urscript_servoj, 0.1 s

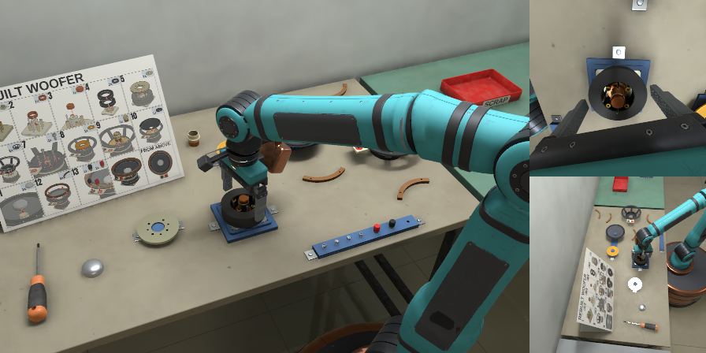R joints -38 -13 125 0 68 105, 404 268 60, 0 0 -100, 92 39 0, 110. Camera -450 467 901, 72 -21 -66, -25 -97 3
servoj([-0.6648, -0.2289, 2.1866, -0.0032, 1.1849, 1.8332])
rq_move(1)

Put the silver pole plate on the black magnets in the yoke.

servoj([-0.7311, -0.1913, 2.1211, -0.0029, 1.2138, 1.8989])
